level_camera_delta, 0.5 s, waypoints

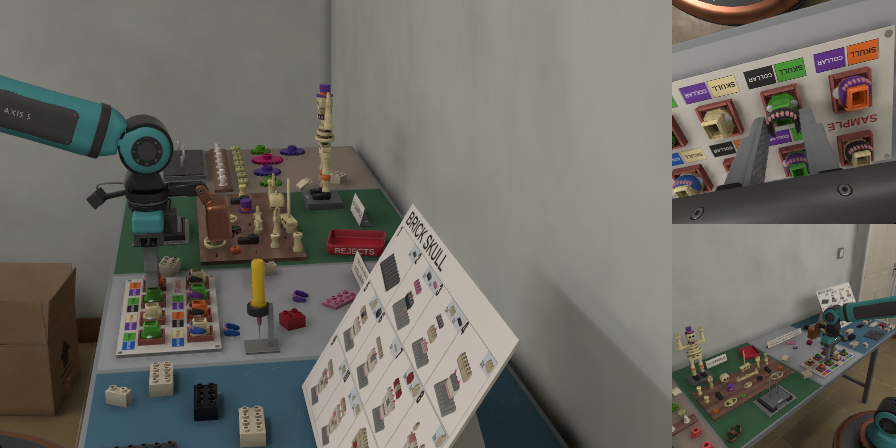R -301 585 1459, 0 100 1, -15 -1 99, 28. Base. Camera 641, 0 32 95, 100 0 0

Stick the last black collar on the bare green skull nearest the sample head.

R498504498499499500497 B500500500
